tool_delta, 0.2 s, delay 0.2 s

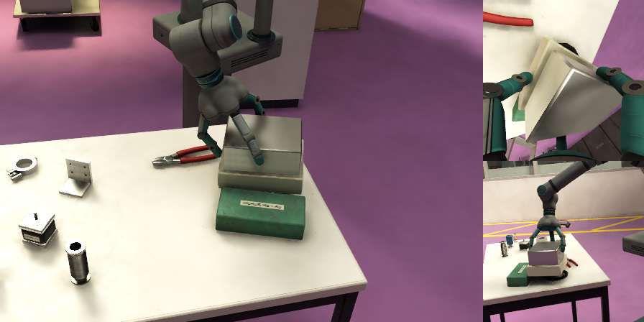R 66 809 1084, 47 88 -4, 88 -48 -8, 144, tips 0 -76 180, 75 35 180, -78 38 180. Camera 935, 4 62 78, 100 -7 0

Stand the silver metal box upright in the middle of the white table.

R498513472498500500485t500523499i458484496m543483498
